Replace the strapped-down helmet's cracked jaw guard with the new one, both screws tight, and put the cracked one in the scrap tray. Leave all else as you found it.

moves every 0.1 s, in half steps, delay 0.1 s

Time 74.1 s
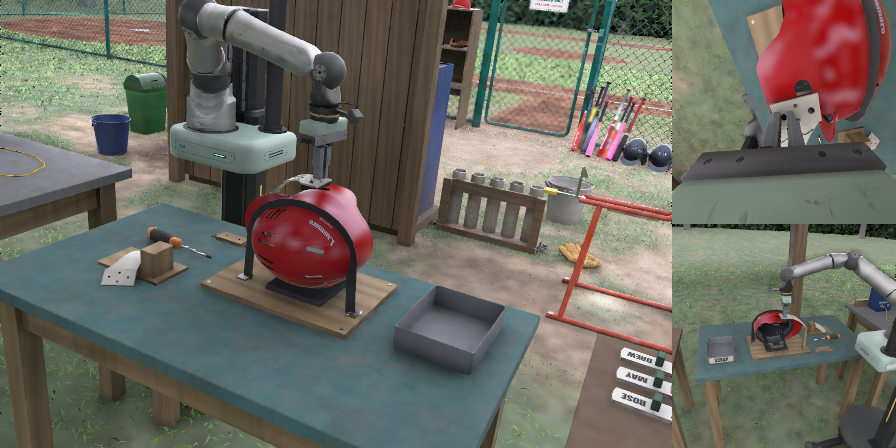C521 R499601582500600500438500422008e423524628

R500498500500546500507
R500498500502592501500
R500498500501606503500e514484512
R500500500499608502500
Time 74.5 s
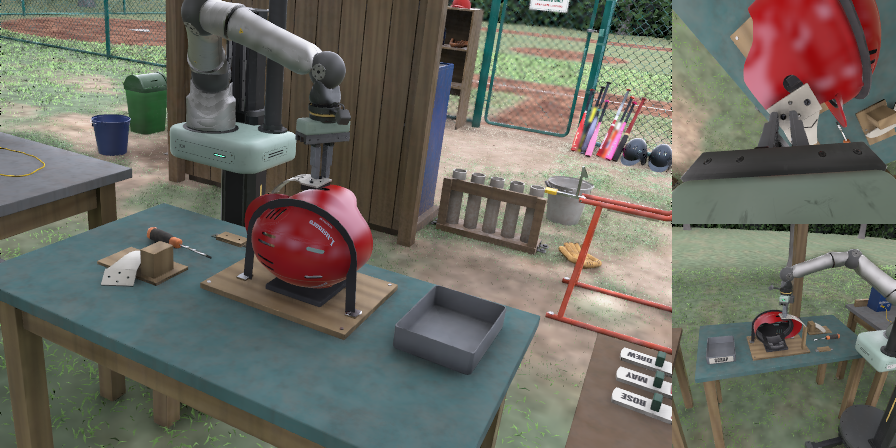C521 R499601582500600500410500456015e424522630

R500500500500608500500
R502500501500606500500
R502500501500606500500
R500500500500606500500
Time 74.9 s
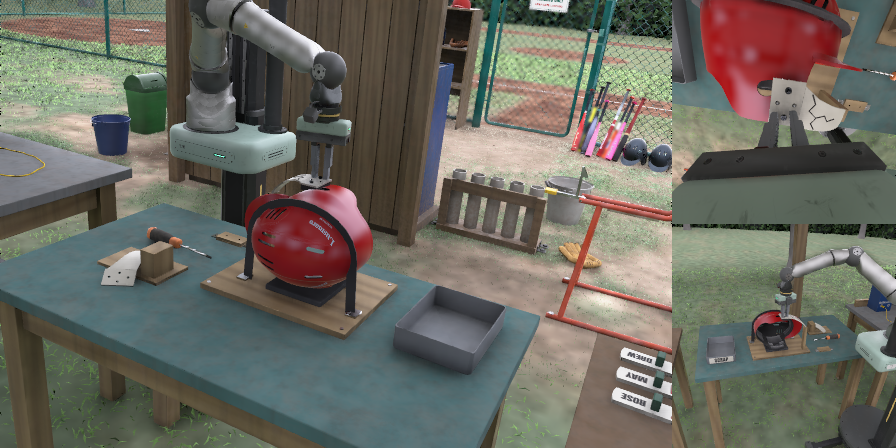C521 R499601582500600500406500535015e428518633

R498500499500608500500
R500500500502608501500
R500500500500606500500
R500500500500606500500
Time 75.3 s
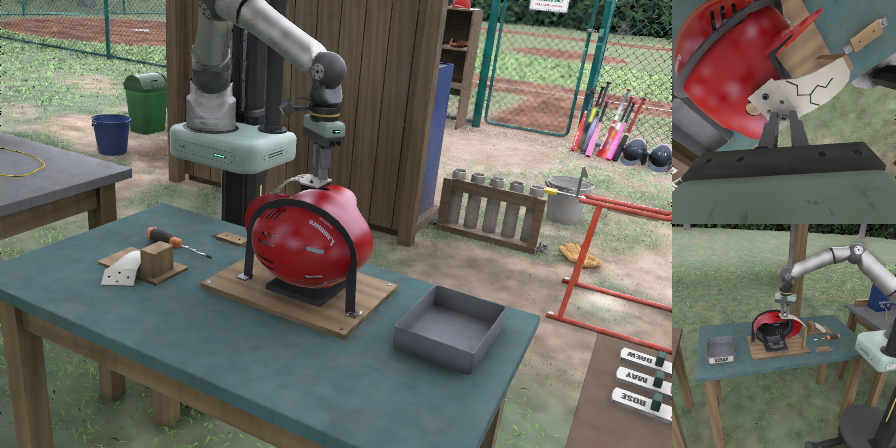C521 R499601582500600500462500592015e433514637

R499500502500606500500e516490513
R500500500500606500500
R500500500502608501500
R502500501502606501500
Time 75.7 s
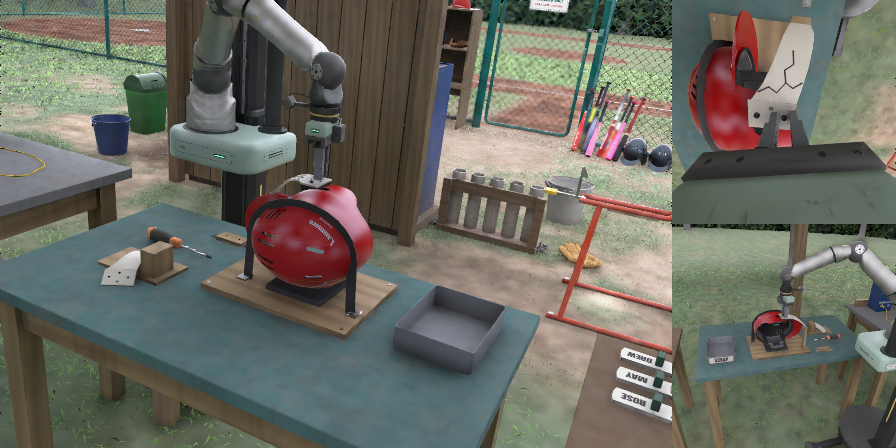C521 R499601582500600500541500591015e437511640

R500502500500606500500
R500500500500608500500
R500498500500606500500
R500500500500606500500
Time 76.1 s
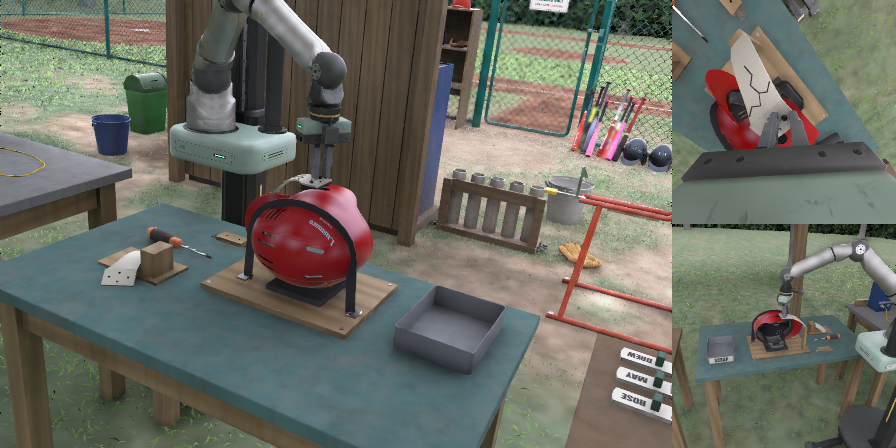C521 R499601582500600500594500533015e442509644

R500500500500606500500
R500500500500606500500
R500500500500606500500
R500502500500608500500
